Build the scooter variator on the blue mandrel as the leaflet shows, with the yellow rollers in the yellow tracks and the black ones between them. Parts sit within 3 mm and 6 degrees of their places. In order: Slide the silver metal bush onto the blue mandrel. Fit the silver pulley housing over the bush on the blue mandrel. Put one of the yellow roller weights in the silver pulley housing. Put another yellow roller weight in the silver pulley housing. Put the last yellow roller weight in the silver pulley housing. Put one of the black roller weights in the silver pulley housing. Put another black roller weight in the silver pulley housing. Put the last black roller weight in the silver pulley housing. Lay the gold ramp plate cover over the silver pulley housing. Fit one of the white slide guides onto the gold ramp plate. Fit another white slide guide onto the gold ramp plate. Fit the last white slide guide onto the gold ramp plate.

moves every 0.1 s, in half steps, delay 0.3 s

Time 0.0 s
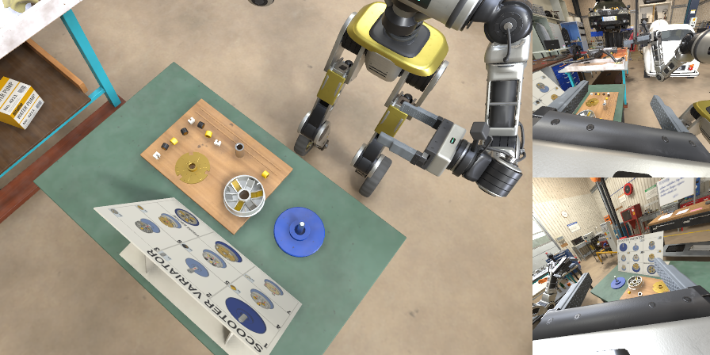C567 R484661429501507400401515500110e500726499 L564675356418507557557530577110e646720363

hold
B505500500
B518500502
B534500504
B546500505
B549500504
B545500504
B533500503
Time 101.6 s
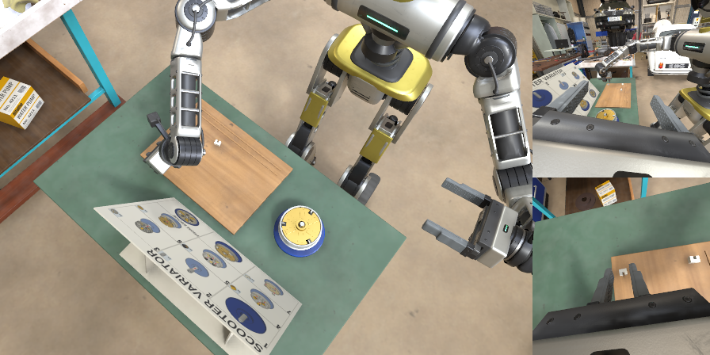C567 R431740371449577539560500580028e464673417 L579675314417507556555530578110e645711339

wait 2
R496518502500502500500
R493534507
R493534507
R494526505
hold
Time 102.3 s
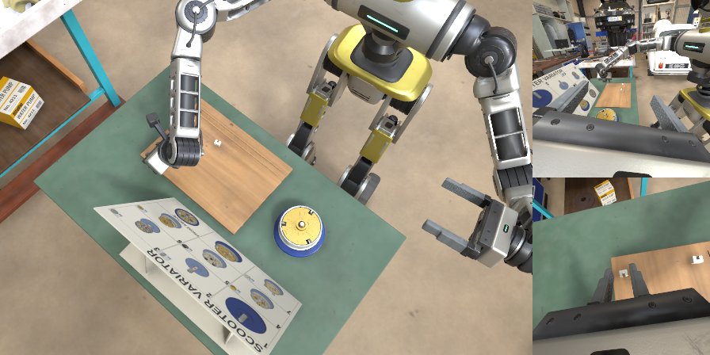C567 R430743371449577539561500579028e464673417 L579675314417507556555530578110e645711339

hold
R500500500
R500500500500500500484
hold
hold
hold
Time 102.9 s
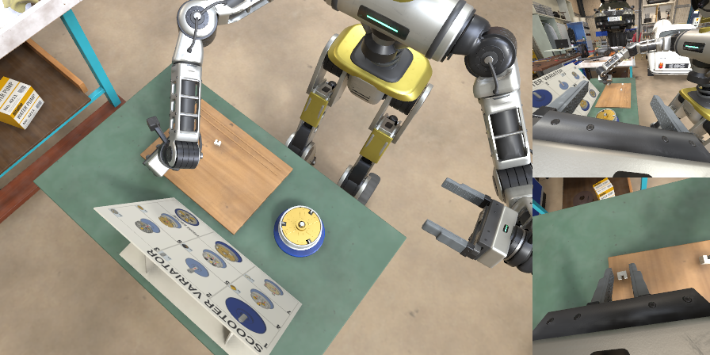C567 R429747372449577539561500580028e465676416 L579675314417507556555530578110e645711339

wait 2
R500476500
R503450500500498500500
R517430493500492500500
R536424484500484500500e493448510 Le498500499
R557438474500474500500
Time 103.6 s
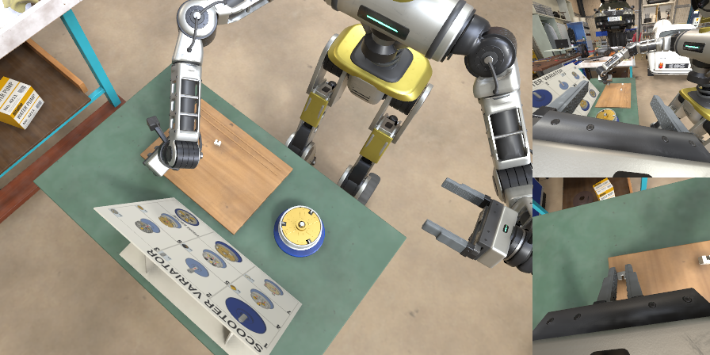C567 R429745372449577539561500580015e464675417 L579675313417507556555530578110e645711339

R573464468500468500500
R580484466500466500500
R583494465500464500500
R581496464500464500500
R581498464501464498500
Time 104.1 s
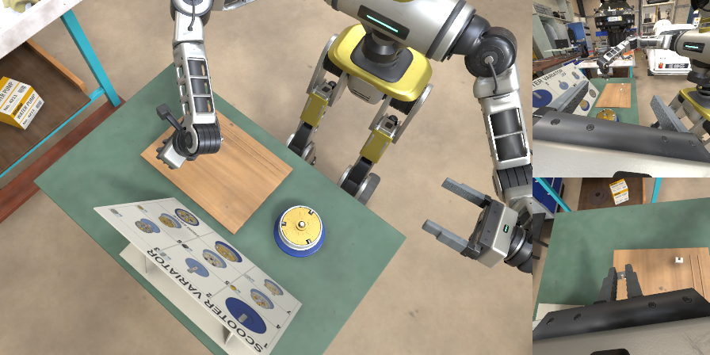C567 R441729367442577528544500590015e463665419 L579675314417507556555530578110e645712339

R581500464501464498500
R581500464500464500500
R581500464500462500500e523492470
R581500464500462500500e526490470
R580500466500464500500
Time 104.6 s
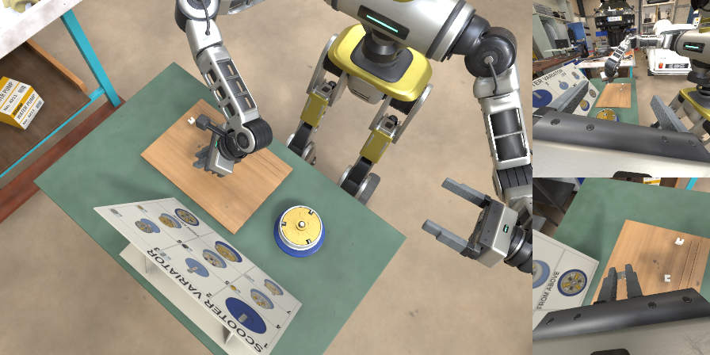C567 R464728357436577508512500599015e467663413 L579675314417507556555530578110e645712339

R580500466500464500500
R581498464500464500500
R581500464498464499500
R581500464500464497500
R581500464501462498500
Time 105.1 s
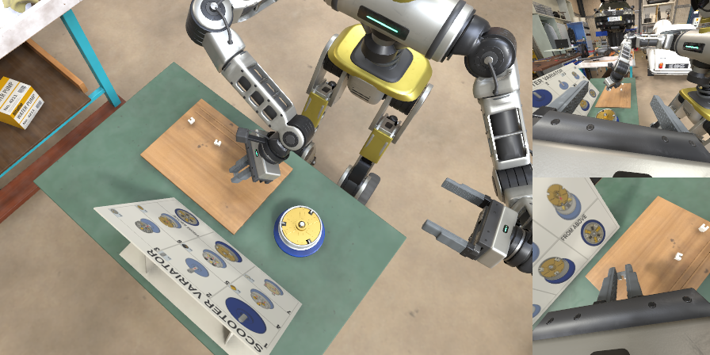C567 R486728347437576485477500597015e474662404 L579675313417507556555530578110e645712339

R581500464500462500500e537496472
R581500464500464500500e538494473
R580498466500464500500e536496476
R577500466498464499500e535502478
R567502471498470499500
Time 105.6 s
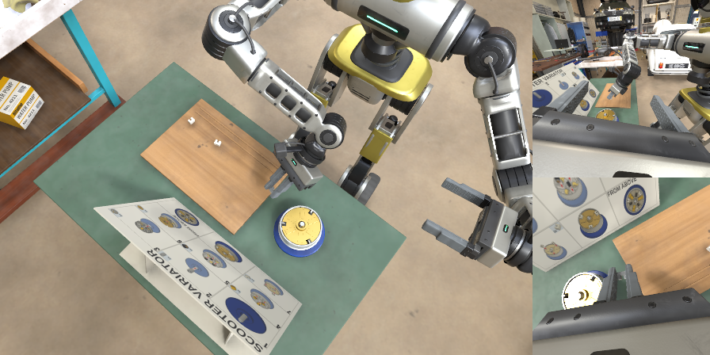C567 R508728337446577465445500583015e483661396 L579675314417507556555530578110e645712339

R555508477500476500500
R536514484500482500500
R519518491500490500500
R507516497
R503510500
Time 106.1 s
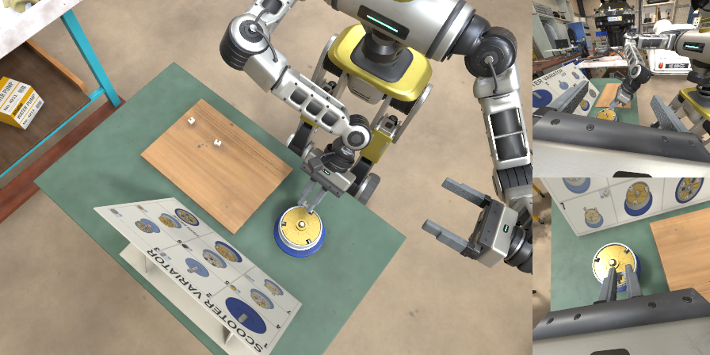C567 R528729328460577450422499562015e493662390 L579675314417507556555530578110e645712339

hold
hold
hold
hold
hold
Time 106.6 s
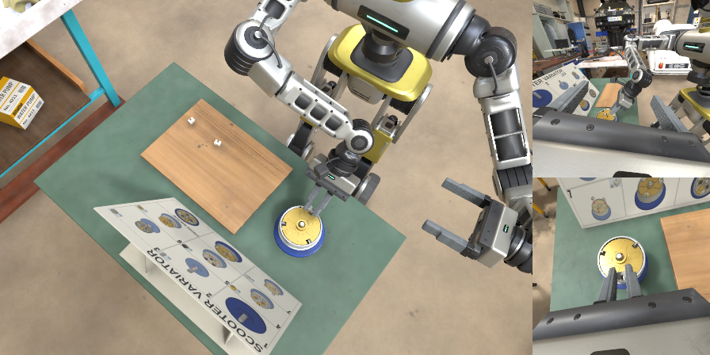C567 R530732327461577449420499560015e494664389 L579675314417507556555530578110e645712339

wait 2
R500504500
R500508500
R500510500
R498510499498502499500
R498512499
R500512500
R500512500
R500512500
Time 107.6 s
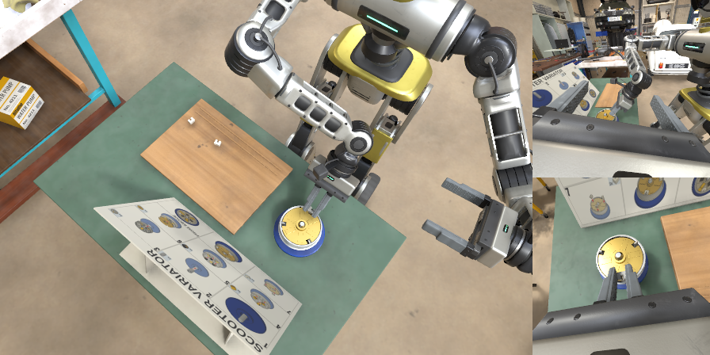C567 R530734327461577449420500561015e494665389 L579675314417507556555530578110e645712339

R500512500
R500508500
hold
hold
R500500500500500500510
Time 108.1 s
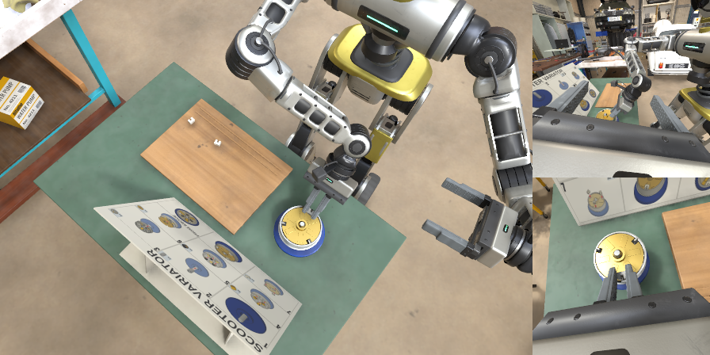C567 R530737327461577449421500561015e494667389 L579675314417507556555530578110e645712339

R500500500500500500504
hold
hold
hold
hold
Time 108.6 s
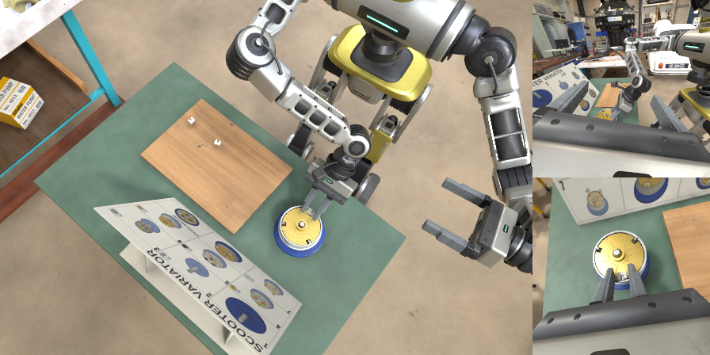C567 R530737327461577449421500561019e494668389 L579675314417507556555530578110e645712339

hold
R501476508502502501500
R499456516502506501500
R478464531501518498500
R453486546502530497500e472488515
R441500554502536497500e467494519
R441506554504538498508e470500518
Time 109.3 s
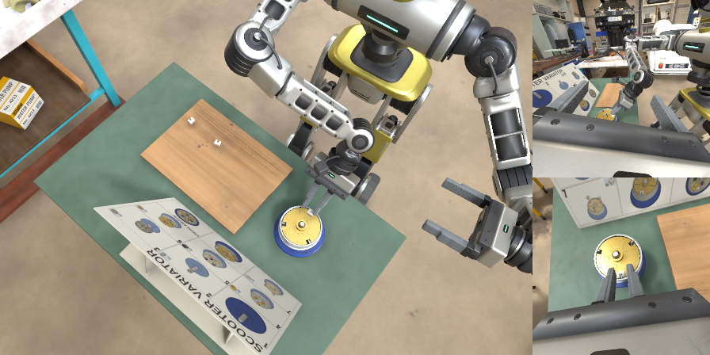C567 R529731329459577451423500564019e493665389 L579675314417507556555530578110e645712339

R439510552504538498500e469506520
R439508552502538497500e467504523
R439510552502538497500
R440508551502538497500
R440508551502538497500
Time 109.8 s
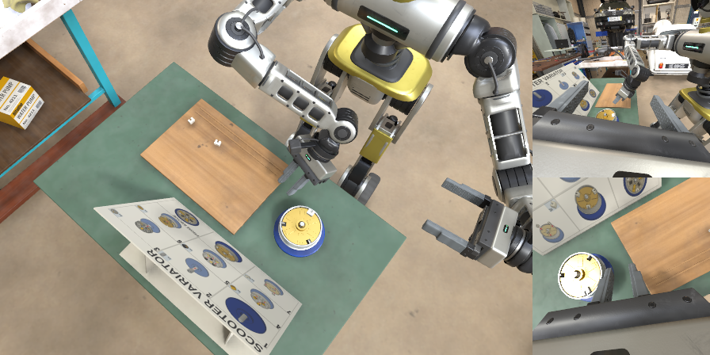C567 R513732344448579469449500586027e485664395 L579675313417507556555530578110e645712339

R441508554502538497500
R441510554502538497500
R439508552502536497500
R440508551502536497500
R440508551500538497500
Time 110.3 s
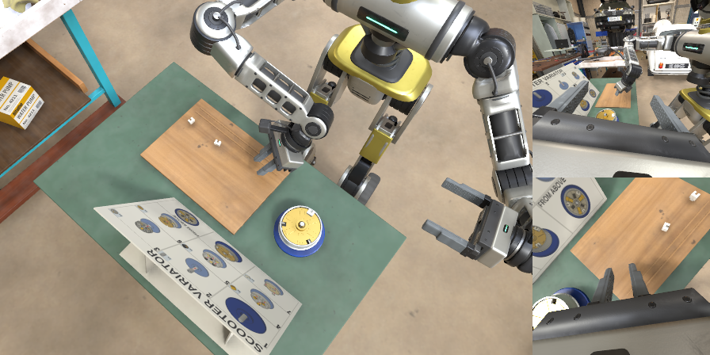C567 R497734358443581490482500598027e475666403 L579675314417507556555530578110e645712338

R440508551500538497500
R441508554501538496500e468500549
R439508552500538497500e470498550
R439510552500538497500
R440510551500536497500
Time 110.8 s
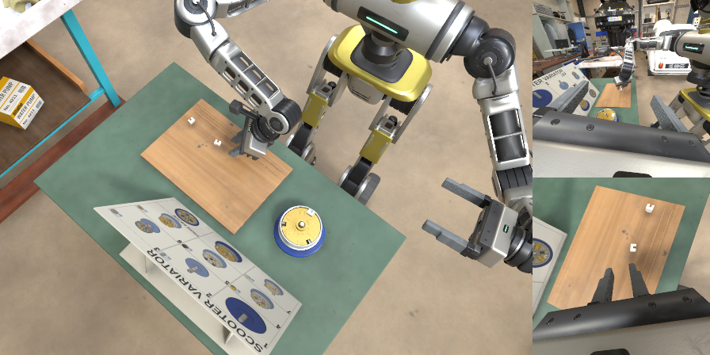C567 R481737373446584510517500598027e464668416 L579675314417507556555530578110e645712338

R440506551500536497500
R442506552498538496500
R443508550498536496500
R449508542498532499500
R459506535498526499500
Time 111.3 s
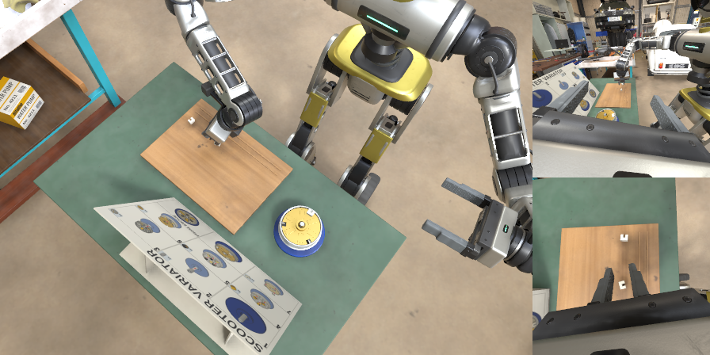C567 R464739387455585527551500586027e457669431 L579675314417507556555530578110e645712339

R471504524498518499500
R481502516500510500500
R489500509500506500500
R494500505
R499500502500502500500
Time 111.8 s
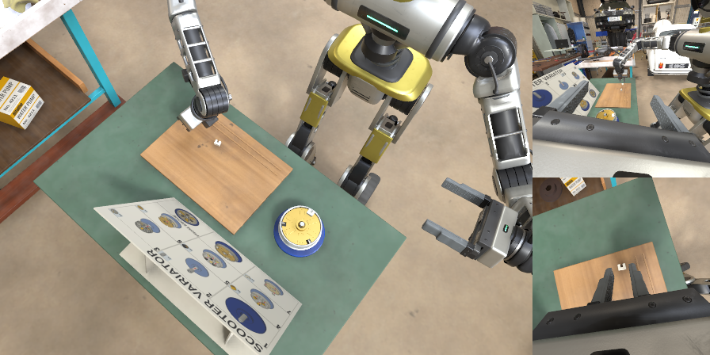C567 R453741397465587535570500571027e454670443 L579675314417507556555530578110e645712339

hold
hold
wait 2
R496516502500498500500
R495532504e501504496
R495534504e501504496
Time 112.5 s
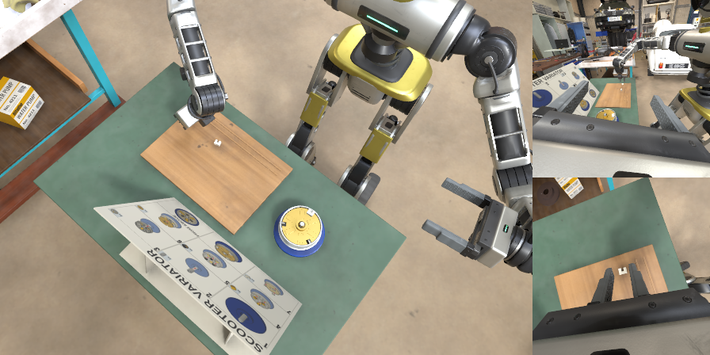C567 R452741398465587536572500569027e454670444 L579675314417507556555530578110e645711339

R497526505e501512498
R498514503e501510498
hold
R500500500500498500500
R500500500500498500485
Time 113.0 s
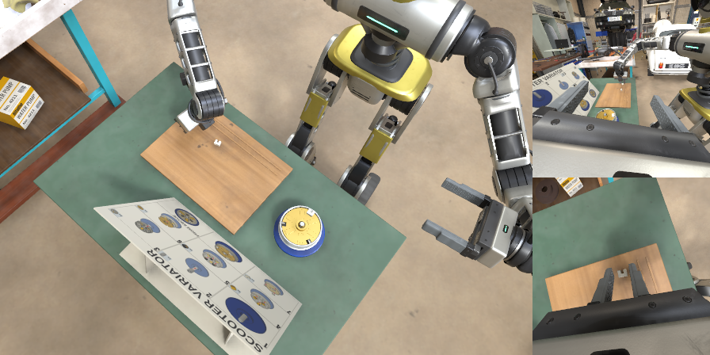C567 R451747399465587536571500570027e454672444 L579675313417507556555529578110e645712339

hold
hold
hold
hold
R500500500500500500497
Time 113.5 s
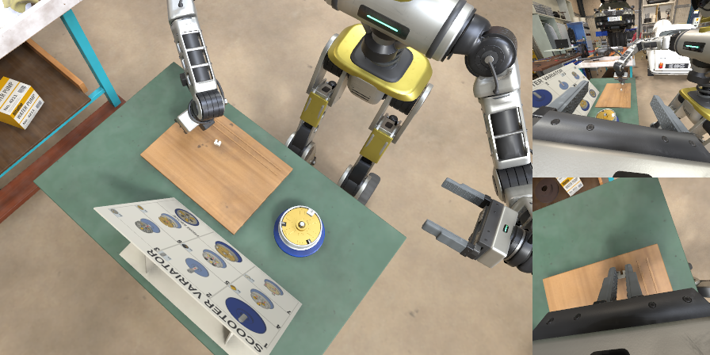C567 R451748399465587535571500571015e454672444 L579675314417507556555530578110e645711339

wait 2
R500476500
R501450498
R511432488500490500500
R522428476500478500500
R530444467500470500500
R535466461502466501500
R536482459502464501500
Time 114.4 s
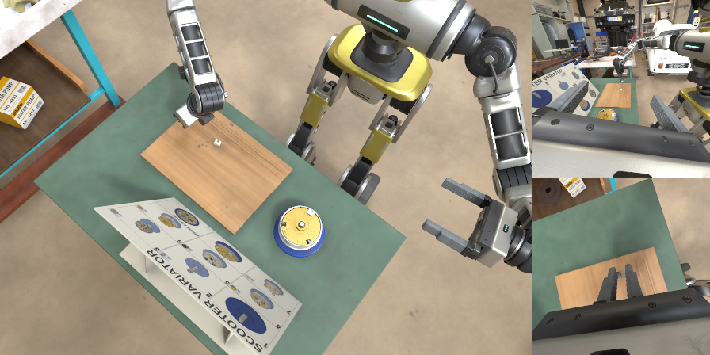C567 R453737397463587533567500574016e453667445 L579675314417507556555530578110e645711339

R537490458500464500500e509488467
R537494458498464499500e509490470
R536496459500464500500e509492470
R538498460500462500500
R539500459500462500500
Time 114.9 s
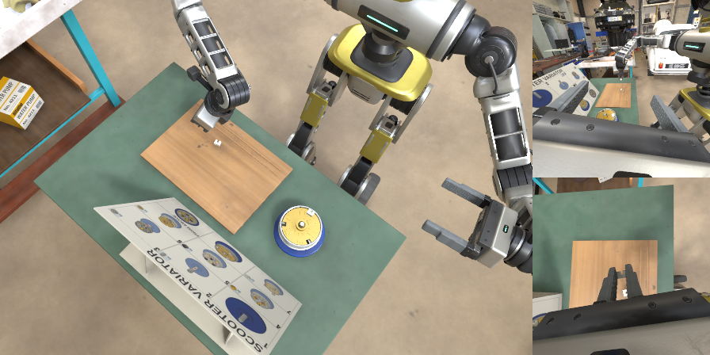C567 R461729388454586521542500591016e455664438 L579675314417507556555530578110e645712339

R537502458500464500500
R537500458498464499500
R538500460500462497500
R536500459500462500500
R536500459500464500500
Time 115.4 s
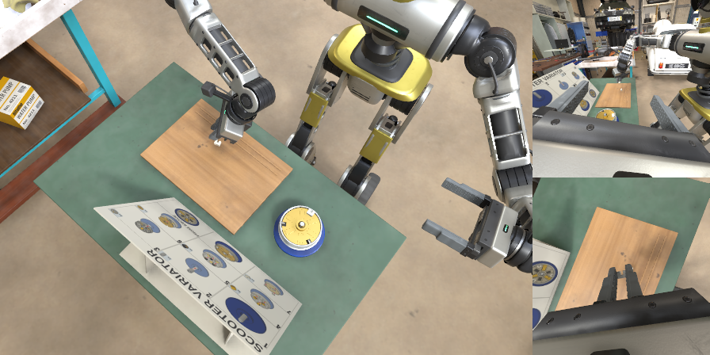C567 R472729375450586503505500600016e458663428 L579675314417507556555530578110e645712339

R537500458498464499500
R537498458498464499500e513488478
R536498459500462500500e513490478
R536498459500462500500e512496479
R536500459498464499500
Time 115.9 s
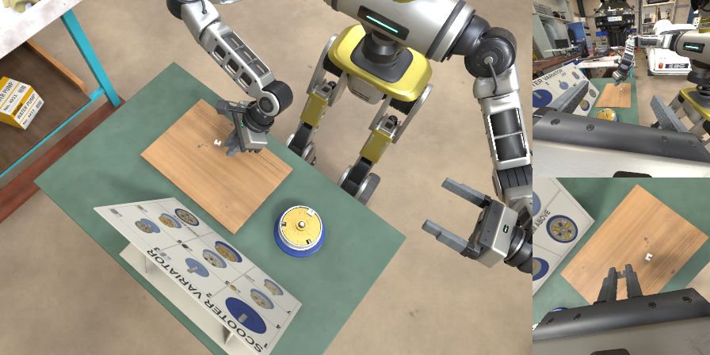C567 R481729365452587487474500597016e461662423 L579675314417507556555530578110e645712339

R538502460498464499500
R539500459500462500500
R537498458500462500500
R537498458498464499500
R536500459498464499500
